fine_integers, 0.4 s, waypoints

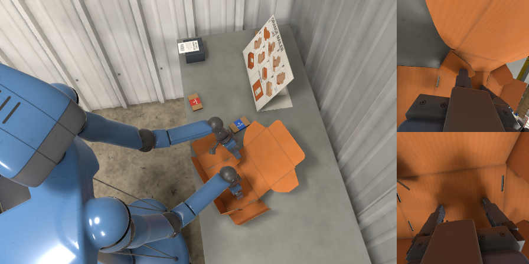R 556 -106 797, 16 0 -99, 4 -100 0, 92. L 645 10 847, 26 -50 -83, 3 -85 53, 0. Base. Camera 237 -561 2404, 17 44 -88, 88 -47 -6
55649,-10587,79669,-31307,-675,-2471,9222,64518,1040,84726,25727,1304,3237,0,0,0,0

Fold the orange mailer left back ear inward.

55418,-10705,78214,-31561,-679,-2414,9351,64518,1661,85062,25690,1386,3356,0,-7,-12,-6
